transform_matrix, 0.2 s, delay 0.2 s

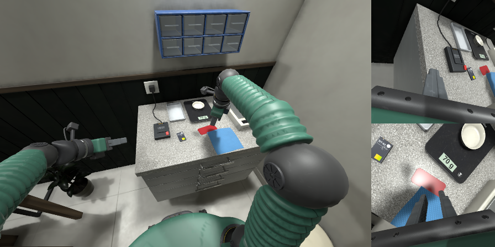R 524 -272 874, 25 -8 -96, 79 -56 25, 28. L 513 174 860, 57 -53 -63, -36 -85 39, 0. Base. Head -14 45. Camera 112 -21 1316, 68 -17 -71, -24 -97 0
right matrix: 0.563 0.786 0.255 0.524 0.822 -0.564 -0.075 -0.272 0.084 0.252 -0.964 0.874; gripper: 0.028
left matrix: 0.744 -0.355 0.566 0.513 -0.001 -0.848 -0.531 0.174 0.668 0.394 -0.631 0.860; gripper: 0.000
base: 0.000 0.000 0.000
head: -0.242 0.786

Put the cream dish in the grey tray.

right matrix: 0.563 0.786 0.256 0.524 0.822 -0.564 -0.077 -0.272 0.083 0.254 -0.964 0.874
left matrix: 0.743 -0.356 0.566 0.513 0.000 -0.847 -0.532 0.174 0.669 0.396 -0.629 0.860
base: 0.031 -0.045 0.003
